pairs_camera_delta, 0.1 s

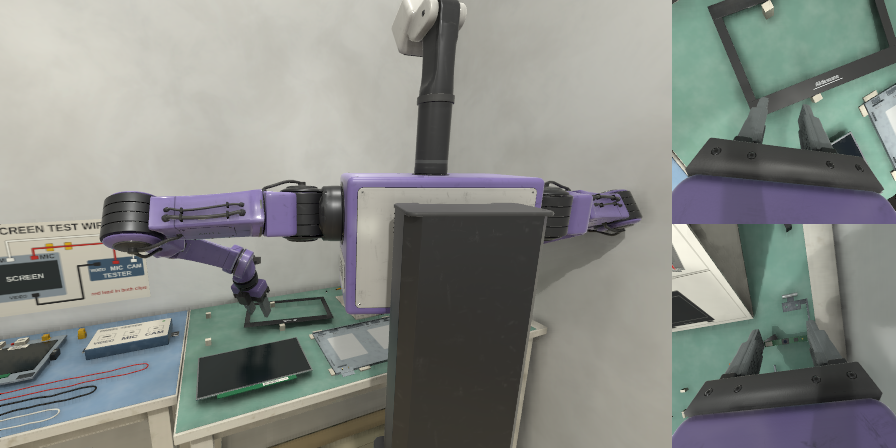R 523 244 1173, -17 79 59, 92 -8 38, 61. L -240 270 958, 13 81 58, 95 7 -31, 44. Base. Camera 538, 1 -98 -21

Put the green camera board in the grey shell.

R: position x=-37 y=+5 z=-41 rotation rx=-0.4 ry=-0.2 rz=+0.0 grip=-4 | L: position x=+0 y=+0 z=+0
